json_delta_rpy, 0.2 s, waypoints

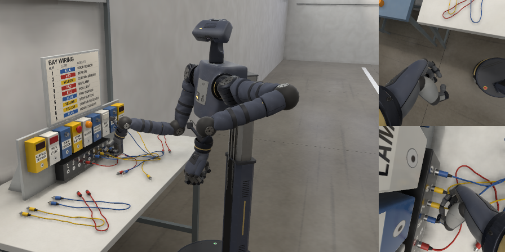R 563 -289 41, 79 16 -60, -45 -51 -73, 0, tips 17 37 106, 19 54 108, 7 45 63, -10 43 56, -21 42 51. L 309 492 209, -49 -21 -84, -84 -12 52, 11, tips 17 -29 107, 18 -65 107, 7 -44 74, -10 -41 66, -21 -39 59. Base. Camera 797 1677 803, -33 -90 -29, -94 34 2

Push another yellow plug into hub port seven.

{"right": {"position": {"x": 4.2, "y": -3.6, "z": 1.1}, "rotation": {"roll": -0.3, "pitch": -0.2, "yaw": 0.5}, "thumb": {"thumb_x": 1.6, "thumb_y": 5.8, "thumb_z": -3.3}, "index": {"index_x": 1.2, "index_y": -6.2, "index_z": -3.8}, "middle": {"middle_x": 0.0, "middle_y": 0.2, "middle_z": 0.7}, "ring": {"ring_x": 0.1, "ring_y": 0.1, "ring_z": 0.0}, "little": {"little_x": -0.5, "little_y": -0.5, "little_z": 0.5}}, "left": {"position": {"x": 1.3, "y": -1.2, "z": 0.3}, "rotation": {"roll": 0.1, "pitch": 0.1, "yaw": 0.0}, "thumb": {"thumb_x": -0.8, "thumb_y": -0.5, "thumb_z": -0.7}, "index": {"index_x": -0.5, "index_y": -0.6, "index_z": -0.6}, "middle": {"middle_x": 0.0, "middle_y": -0.1, "middle_z": 0.2}, "ring": {"ring_x": 0.0, "ring_y": -0.1, "ring_z": 0.1}, "little": {"little_x": 0.2, "little_y": 0.1, "little_z": -0.1}}, "base": {"forward": 0.1, "left": -0.1, "turn_left": 0.0}}
